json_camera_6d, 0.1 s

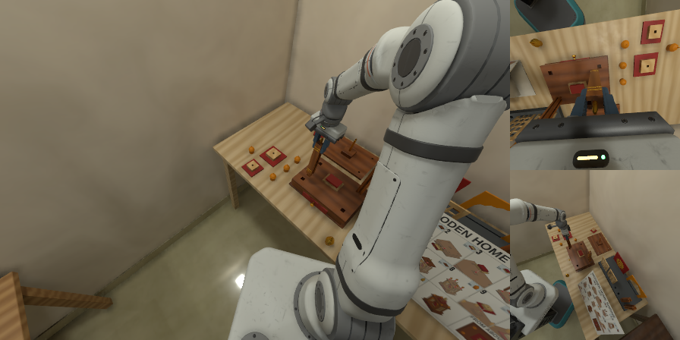R 234 -83 728, 1 59 80, -64 -62 46, 26. Base. Camera 819, 0 -59 -81
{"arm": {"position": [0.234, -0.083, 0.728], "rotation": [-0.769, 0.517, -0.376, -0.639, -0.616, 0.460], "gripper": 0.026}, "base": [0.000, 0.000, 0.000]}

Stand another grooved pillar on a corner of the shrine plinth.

{"arm": {"position": [0.219, -0.075, 0.753], "rotation": [-0.743, 0.538, -0.399, -0.670, -0.598, 0.440], "gripper": 0.001}, "base": [0.000, 0.000, 0.000]}
